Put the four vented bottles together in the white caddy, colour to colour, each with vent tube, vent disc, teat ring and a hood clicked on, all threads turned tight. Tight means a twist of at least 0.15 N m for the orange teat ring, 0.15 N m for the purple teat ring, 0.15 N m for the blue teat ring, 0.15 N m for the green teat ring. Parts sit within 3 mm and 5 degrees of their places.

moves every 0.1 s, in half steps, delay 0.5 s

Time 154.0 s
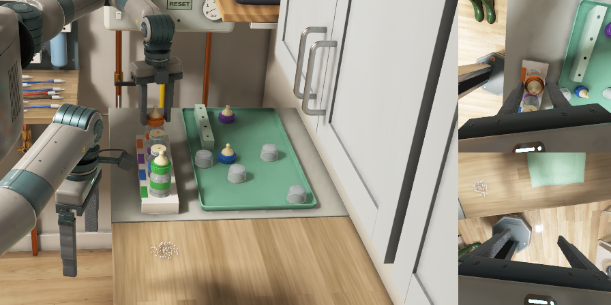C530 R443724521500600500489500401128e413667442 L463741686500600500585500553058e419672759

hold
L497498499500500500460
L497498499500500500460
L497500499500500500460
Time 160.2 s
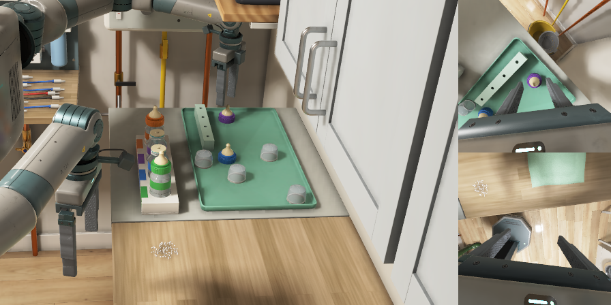C530 R443724521500600500489500401128e413667442 L512750745500600500545500589062e427675756

L501570495
L499564498
L497544499
hold
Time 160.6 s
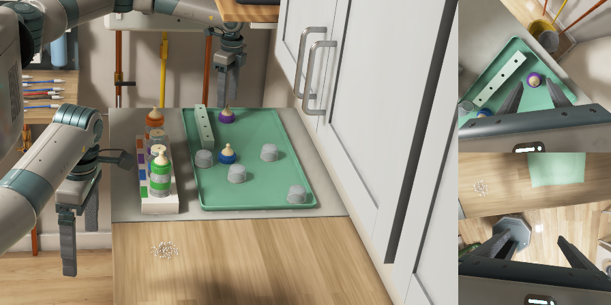C530 R443724521500600500489500401128e413667442 L513753744500600499547500588062e428675755

hold
hold
hold
L496498498500500500460
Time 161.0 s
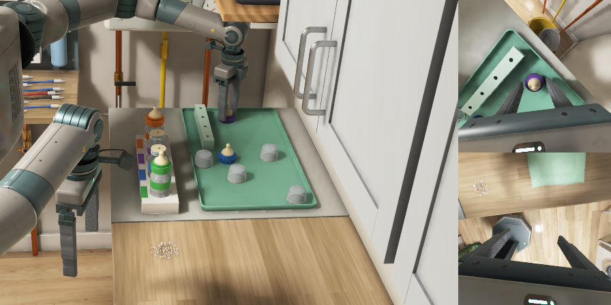C530 R443724521500600500489500401128e413667442 L514763743500600499548500588062e430679754

L497498499500500500460
L497498499500500500460
L499496498500500500490
L498494497500498500490
L495476487502488499490
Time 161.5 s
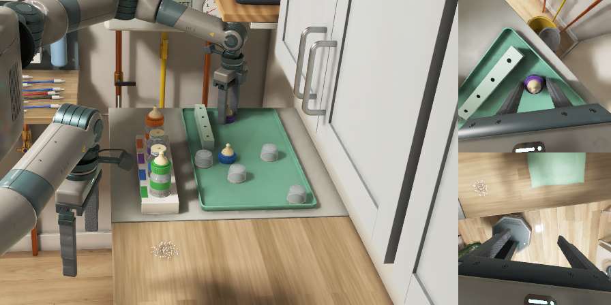C530 R443724521500600500489500401128e413667442 L514766743500600500548500588062e430680754

L489454474502476499500
L479434450500460500500
L470424427500446500500
L458422404498434501500
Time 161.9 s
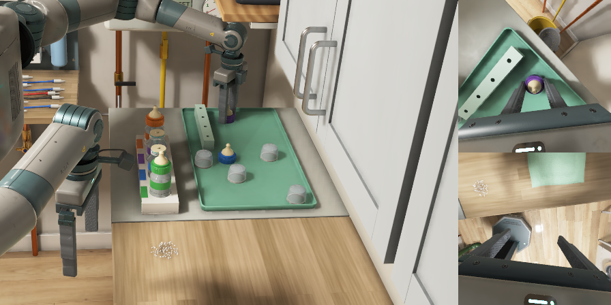C530 R443724521500600500489500401128e413667442 L514766743500600499548500588049e431680754

L452424389498426501500
L445428381498422501500
L440432377498420501500
L438436377498420501500
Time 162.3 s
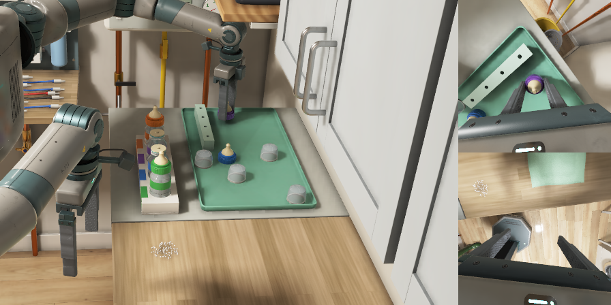C530 R443724521500600500489500401128e413667442 L512760739501600500536500593049e429678755

L432440375498420501500e513486495
L428444376498420501500e517482494
L423448376497420502500e523482488
L420454378498418504500e528488488
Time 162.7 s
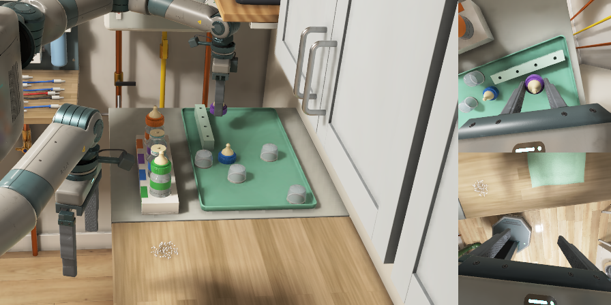C530 R443724521500600500489500401128e413667442 L505747721501600500493500600049e426675756

L415458378498420504500
L412464380499420503500
L410470381498420501500
L408482385498422501500
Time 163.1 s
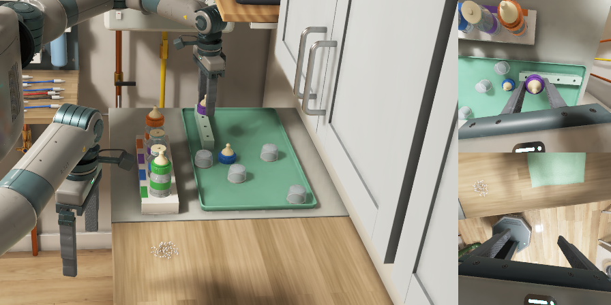C530 R443724521500600500489500401128e413667442 L496740704502600500458500591049e427673756

L410494393498426501500
L418510407497434502500
L432524426498444504500
L452522452498462504500
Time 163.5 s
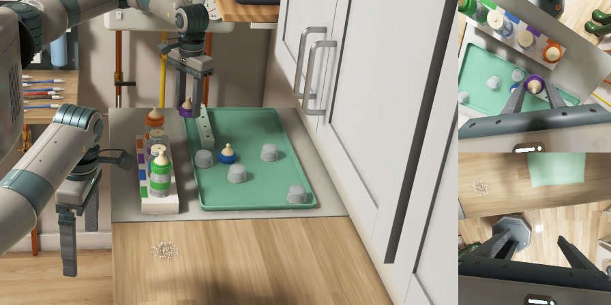C530 R443724521500600500489500401128e413667442 L484733686501600500424501565049e431672754

hold
L487506489
hold
hold
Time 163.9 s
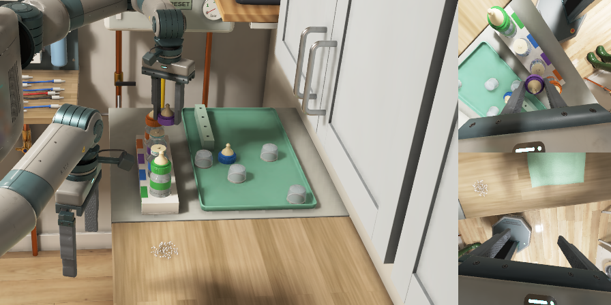C530 R443724520500600500489500401128e413667442 L471733671502600500405502532049e438672750

hold
L498506501
L498512504
L498522504
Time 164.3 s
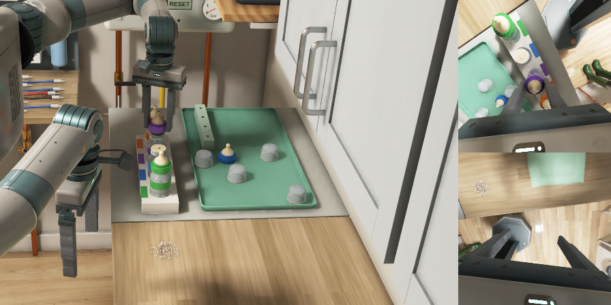C530 R443724520500600500489500401128e413667442 L467735666500600500402500520049e442673748

L498524504
L498520501
hold
hold
hold
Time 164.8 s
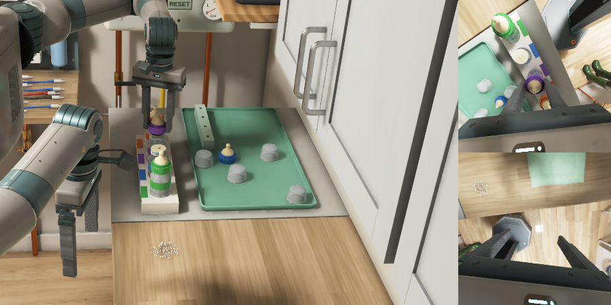C530 R443724520500600500489500401128e413667442 L466736666500600500402500520049e442674748

hold
L498502501502528499500
L498504501502560499500e503494501
L498504501502598499500
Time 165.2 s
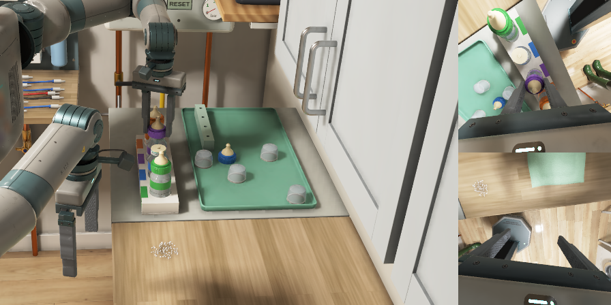C530 R443724520500600500489500401128e413667442 L467740667500600500402500520049e441675748

L499504498500626500500
L500504500500642500500
L500504500500650500500
L499504498500652500500e503498498
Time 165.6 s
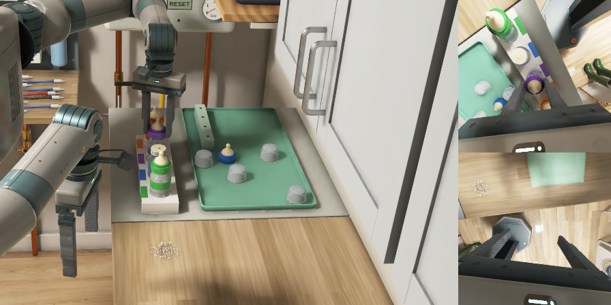C530 R443724520500600500489500401128e413667442 L467740667500600500405500530049e442675748

L497504499500654500500
L497504499502654499500
L497504499500656500500
L497504499500656500500
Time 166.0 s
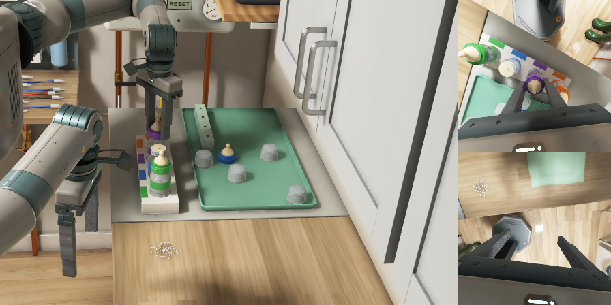C530 R443724520500600500489500401128e413667442 L467740666500600500445500583049e442675748

L497504499500656500500e502500499
L497504499502654499500
L497504499502654499500
L497504499502654499500
